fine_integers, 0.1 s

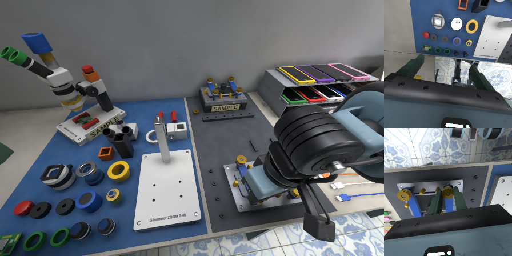R 343 -164 60, 1 0 -100, -27 96 0, 27. L 335 300 264, 1 1 -100, 0 -100 -1, 110. Base. Camera 223 -3 413, 71 -2 -71, -3 -100 0
34262,-16379,5951,-4271,31071,20,2665,33461,29955,26428,-31336,-31,-141,11000,0,0,0

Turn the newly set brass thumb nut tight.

34263,-16378,5951,-2639,31251,16,1447,33450,29989,26435,-31337,-30,-145,11000,-3,17,3
